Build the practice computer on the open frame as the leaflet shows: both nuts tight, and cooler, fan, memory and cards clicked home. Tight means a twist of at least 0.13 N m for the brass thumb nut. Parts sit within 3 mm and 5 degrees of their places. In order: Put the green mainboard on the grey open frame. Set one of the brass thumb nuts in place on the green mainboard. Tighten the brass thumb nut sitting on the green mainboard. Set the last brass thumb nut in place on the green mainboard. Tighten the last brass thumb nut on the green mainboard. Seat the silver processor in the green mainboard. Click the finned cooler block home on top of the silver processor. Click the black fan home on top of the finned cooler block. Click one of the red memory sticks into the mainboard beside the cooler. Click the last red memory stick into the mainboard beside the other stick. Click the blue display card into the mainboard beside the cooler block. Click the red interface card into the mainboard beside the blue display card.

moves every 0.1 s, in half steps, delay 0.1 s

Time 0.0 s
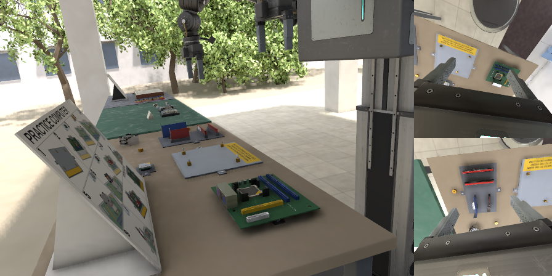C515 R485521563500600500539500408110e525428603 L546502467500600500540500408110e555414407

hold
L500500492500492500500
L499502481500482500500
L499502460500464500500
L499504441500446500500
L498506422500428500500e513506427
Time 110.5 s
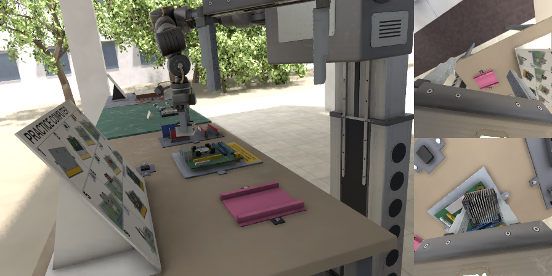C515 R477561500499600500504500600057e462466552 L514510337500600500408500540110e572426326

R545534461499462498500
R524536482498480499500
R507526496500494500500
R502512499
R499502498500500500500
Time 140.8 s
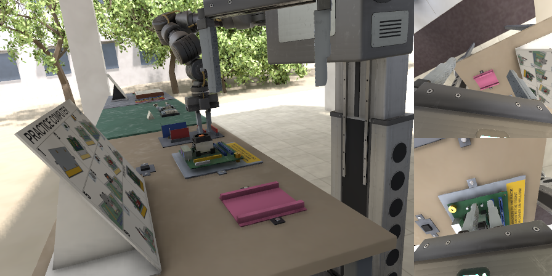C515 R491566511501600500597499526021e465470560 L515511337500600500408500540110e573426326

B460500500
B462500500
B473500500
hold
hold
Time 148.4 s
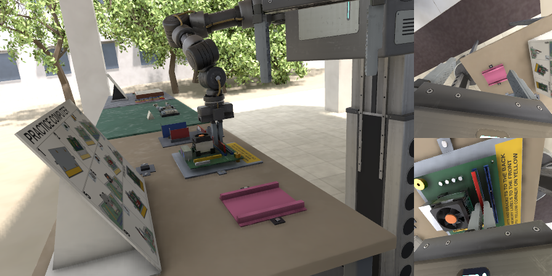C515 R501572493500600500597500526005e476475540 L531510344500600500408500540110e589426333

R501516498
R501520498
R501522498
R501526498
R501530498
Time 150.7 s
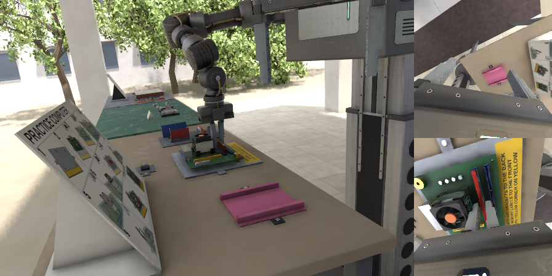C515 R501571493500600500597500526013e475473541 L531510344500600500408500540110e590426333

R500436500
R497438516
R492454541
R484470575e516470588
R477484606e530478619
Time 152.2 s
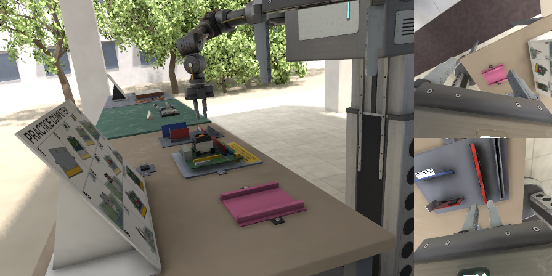C515 R486563559500600500596500526021e511467607 L531510344500600500408500540110e590426333

R492526527
R497512510
hold
hold
hold
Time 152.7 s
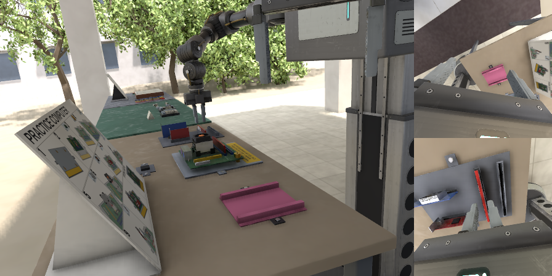C515 R485568567500600500596500527021e515469610 L531510344500600500408500540110e590426333

R501518498
R501534498
R500542500
R500538500500502500500
R502524501
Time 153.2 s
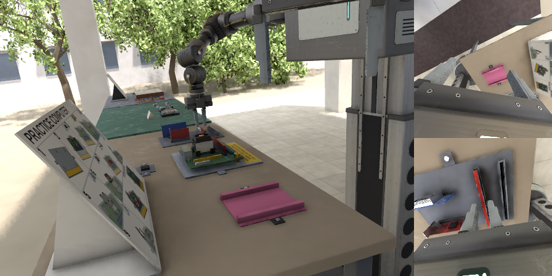C515 R485574567500600500596500527021e513471609 L531510344500600500408500540110e590426333

hold
R500500500
R500500500500500500479
hold
hold
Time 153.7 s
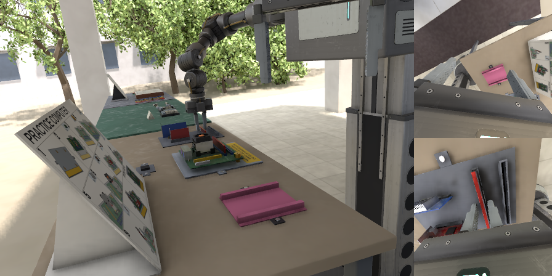C515 R485577567500600500597500526021e512471608 L531510344500600500408500540110e589426333

hold
hold
hold
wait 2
R500482500
R501462498500498500500
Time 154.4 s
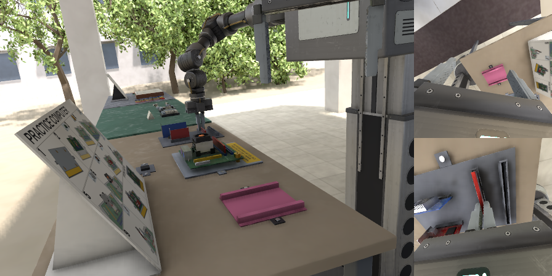C515 R485577567500600500597500526005e512471608 L531510344500600500408500540110e589426333

R502448494500494500500
R503444488500486500500
R508444473500466500500
R514448454500444500500
R519454437500424500500e467484478
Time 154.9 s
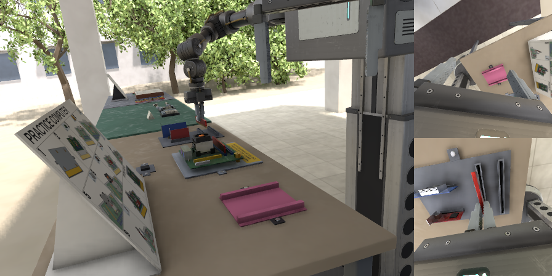C515 R486565565500600500593500537005e515469610 L531510344500600500408500540110e589426333

R521460429500414500500e458482467
R522466425501408498500e450480458
R521472423501404498500e443484452
R523476423500404500500e442480441
R523480423500406500500e441482437
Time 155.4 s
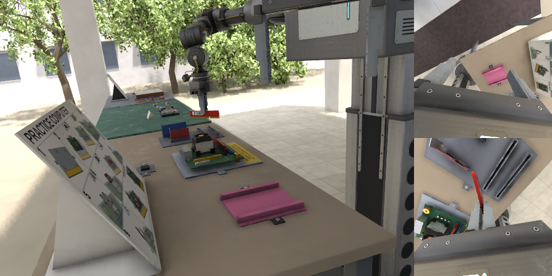C515 R491555547500600500541500591005e504464601 L531511344500600500408500540110e589426333

R523484423500406500500e441480431
R522486425501408498500e442472420
R520490425501406498500e444474415
R523494423501406498500e447482411
R523498423498406499500e455494412
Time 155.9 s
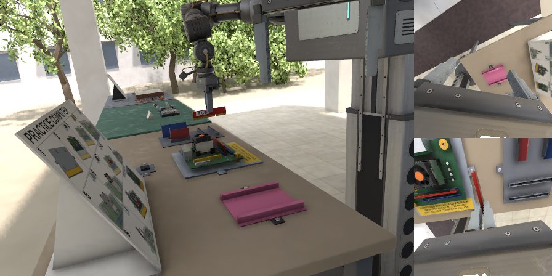C515 R497551525500600501451499587005e486458576 L531510344500600500408500540110e589426333

R523502423498406499500e460500411
R523510423500406500500e461510405
R522516425500406500500e467512399
R522528425500408500500 L500500500
R521542429500412500500
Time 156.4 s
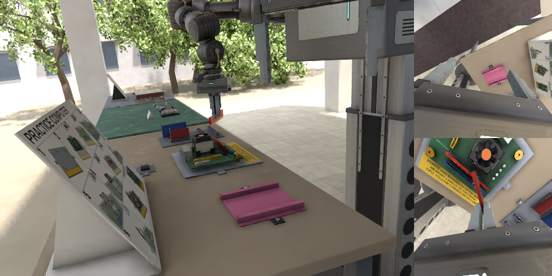C515 R503553505500600500402500521005e477460551 L531510344500600500408500540110e589426333

R516558444500430500500
R511564462498450499500
R506558481498474499500
R502544494500490500500
R502524501
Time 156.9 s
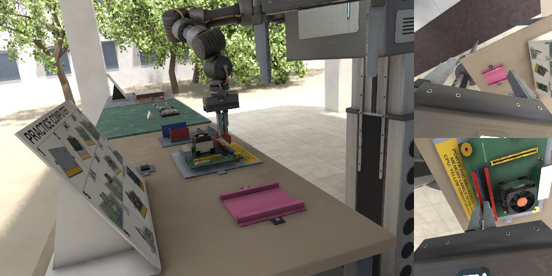C515 R506567494500600500403500474005e475473539 L531510344500600500408500540110e589426333

R500508500
R500500500
hold
hold
hold
hold
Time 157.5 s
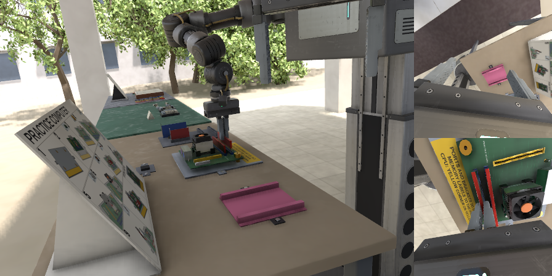C515 R506569495500600500403500474005e475474539 L531510344500600500408500540110e589426333

R500504500
R499508502
R499512502
R499510502
R500510500
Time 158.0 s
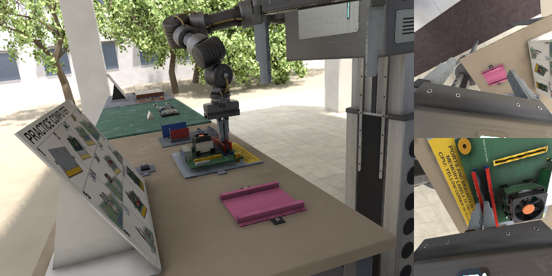C515 R506571495500600500403500474005e476476540 L531510344500600500408500540110e589426333

R500510500
R500510500
R500510500
R500512500
R500516500
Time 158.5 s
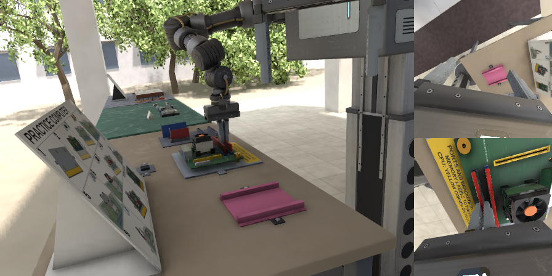C515 R506572495500600500403500474005e476477540 L531510344500600500408500540110e589426333

R500520500
R499522502
R500524500
R500528500
R498502499
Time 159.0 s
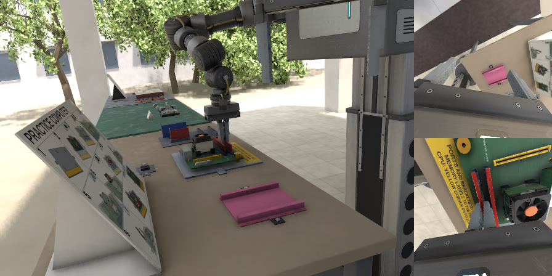C515 R506573495499600500403499474005e476477540 L532510344500600500408500540110e589426333

hold
hold
hold
hold
hold
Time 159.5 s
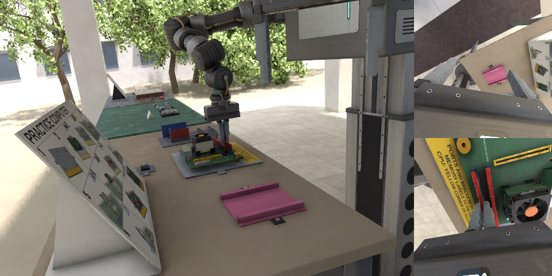C515 R506573495500600500403500474005e476477540 L531510344500600500408500540110e589426333

R500500500
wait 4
R500498500
hold
hold
R500498500500500500510
R500498500500500500508
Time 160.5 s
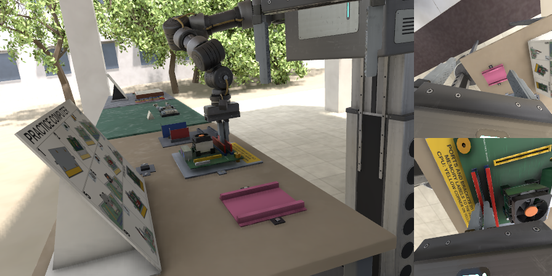C515 R506573495500600500403500474005e476477540 L531510344500600500408500540110e589426333

hold
R500498500
R500490500
R500472500
R498456506500504500515
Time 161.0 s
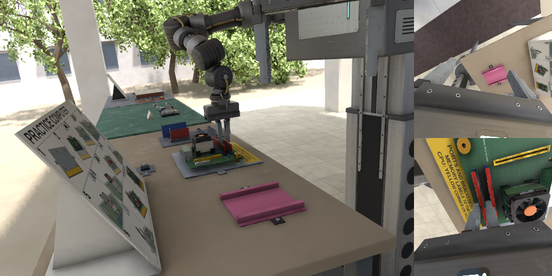C515 R506572495500600500403500474013e476477540 L531510344500600500408500540110e589426333

R491446516500510500500
R477446537500522500500
R459452563500536500500
R445462586500550500500
R440474599500558500500e540472635
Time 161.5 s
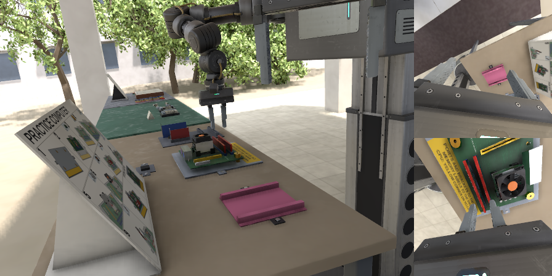C515 R501559502500600500401500489028e477466551 L531511344500600500408500540110e589426333

R433482606500562500500e551478632
R431486607500564500500e558486621
R432490605500564500500e561498605
R431494607500564500500e562500595
R432500609502564501500e556502579
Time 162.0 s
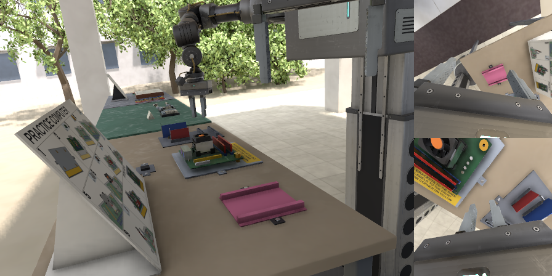C515 R484554528500600500409500542028e490462583 L531510344500600500408500540110e589426333

R431502607502564501500
R431508607502564501500 L500500500
R432512605502562501500
R438518596501558502500
R447522582501550502500
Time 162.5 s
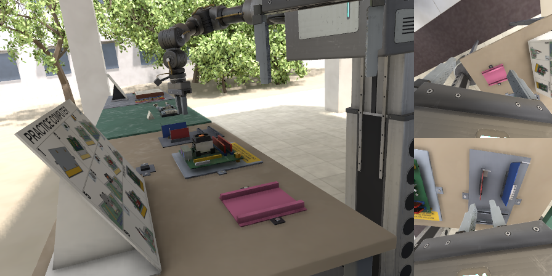C515 R466555556501600500447501585028e502463599 L531511344500600500408500540110e589426333

R460526559499536502500
R475528534500522500500
R487524515502510501500
R494512505
hold
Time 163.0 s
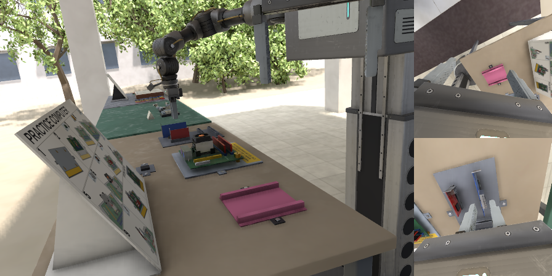C515 R457562570500600500474501597028e503466600 L531510344500600500408500540110e589426333

hold
hold
R502518494e499516498 Le503508503
R500538492
R500548494
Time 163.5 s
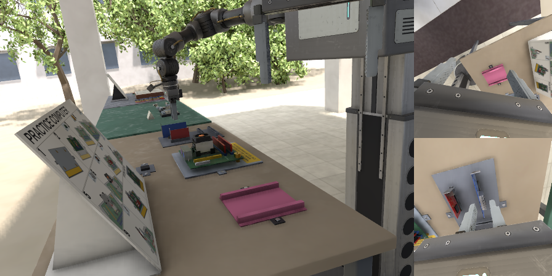C515 R457563570500600500474500597028e503467600 L531511344500600500408500540110e589426333

R499542498
R502528499
hold
hold
R500498500500502500472
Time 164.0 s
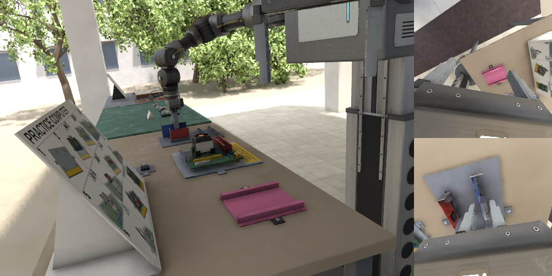C515 R457572569500600500474500596028e501471598 L531510344500600500408500540110e590427333

hold
hold
hold
hold
hold
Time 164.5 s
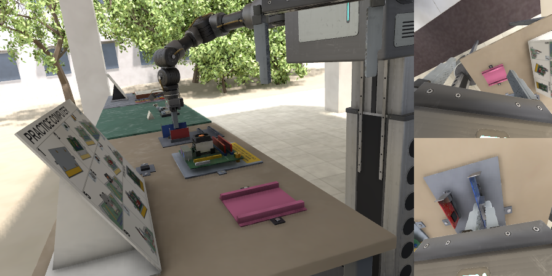C515 R457572569500600500475500597012e501471598 L531511344500600500408500540110e590427333

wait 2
R500480500
R501456498
R504428487
R511412470
R522412440e497462497
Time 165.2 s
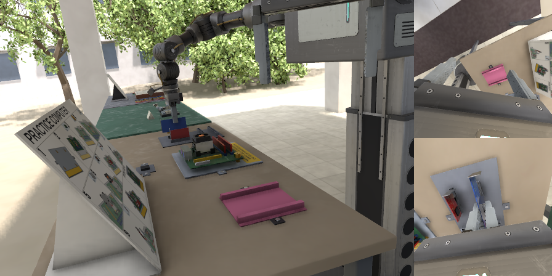C515 R458564568500600500475500597012e502469599 L531511344500600500408500540110e590427333

R530424411e481456480
R536444392e466452461
R539460382e457456448
R542472377e451458433
R545480376e448462422
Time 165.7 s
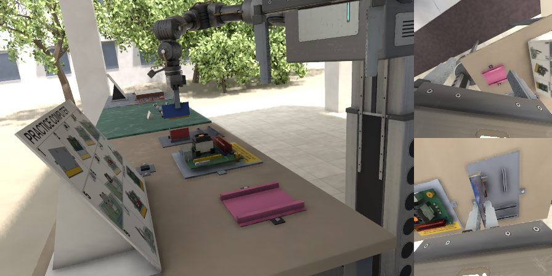C515 R466546542500600500475500597012e494456589 L531511344500600500408500540110e590427333

R545486376e447468411
R543492375e448476401
R544498373e450482394
R543502375
R544506373
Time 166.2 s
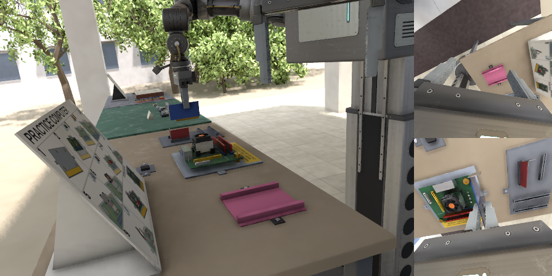C515 R477543514500600500475500597012e484451569 L531511344500600500408500540110e590427333

R542512377
R542518379
R540524385e485514375
R533530408498498501500e493520396
R523538436e499526427
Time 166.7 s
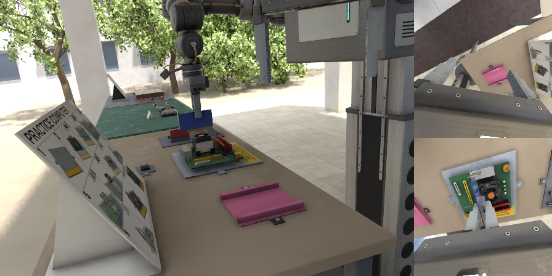C515 R488547482500600501475500597012e476452536 L531511344500600500408500540110e590427333

R511552470
R504564493
R499558502500500500500
R499548502
R500526500
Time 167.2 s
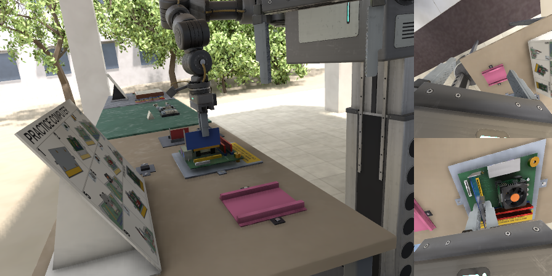C515 R491561474500600500474500597012e475464524 L531510344500600500408500540110e590427334

hold
R500500500
hold
hold
R500502500
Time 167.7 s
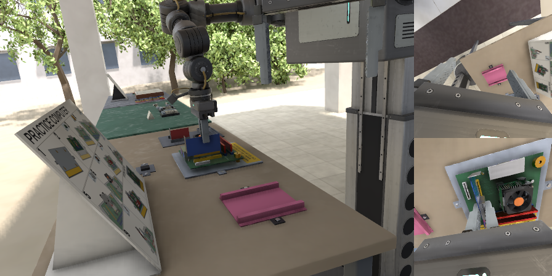C515 R491564474500600500474500597012e475465524 L531511344500600500408500540110e590427334

R502504499
R502508499
R502510501
R501510502
R500508500
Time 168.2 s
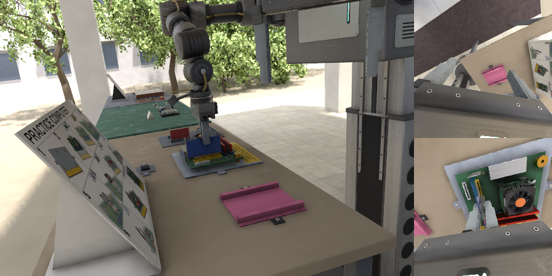C515 R491566473500600500474500597012e475467524 L531511344500600500408500540110e590427333

R500508500
R500508500
R500508500
R500512500
R500514500
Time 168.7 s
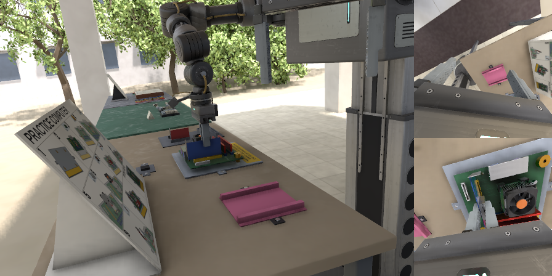C515 R491567474500600500474500597012e475468524 L531510344500600500408500540110e590427333

R500518500501500498500
R502520499
R502524499
R502526499
R502530499
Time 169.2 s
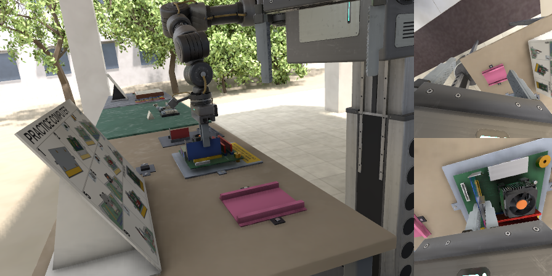C515 R491567474500600500474500597012e475468524 L531510345500600500408500540110e590427333

R496502499
R498502499
hold
hold
L500500500
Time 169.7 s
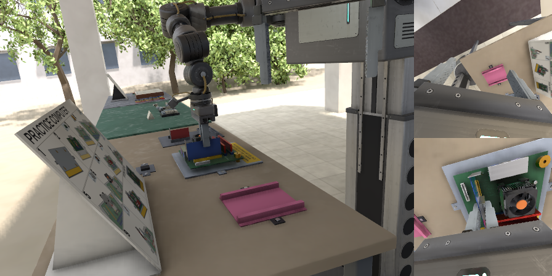C515 R491567474500600500474500597012e475468524 L531511344500600500408500540110e590427334

hold
R501502498
hold
R502500499
hold
hold
